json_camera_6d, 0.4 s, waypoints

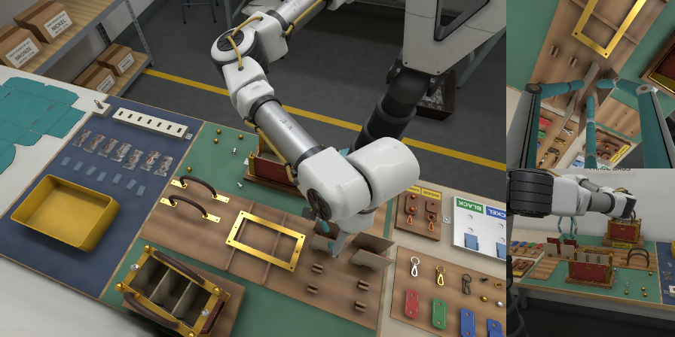R 183 154 623, 4 52 86, 35 -81 47, 25, tips 0 -19 200, 16 9 199, -16 10 199. Base. Camera 740, -4 -52 -86
{"arm": {"position": [0.183, 0.154, 0.623], "rotation": [-0.935, -0.284, 0.213, 0.353, -0.809, 0.471], "gripper": 0.025, "thumb": [0.000, -0.019, 0.200], "index": [0.016, 0.009, 0.199], "middle": [-0.016, 0.010, 0.199]}, "base": [0.000, 0.000, 0.000]}

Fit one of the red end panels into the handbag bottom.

{"arm": {"position": [0.184, 0.172, 0.654], "rotation": [-0.935, -0.283, 0.213, 0.352, -0.809, 0.472], "gripper": 0.025, "thumb": [0.000, -0.018, 0.200], "index": [0.016, 0.010, 0.199], "middle": [-0.016, 0.010, 0.199]}, "base": [0.000, 0.000, 0.000]}
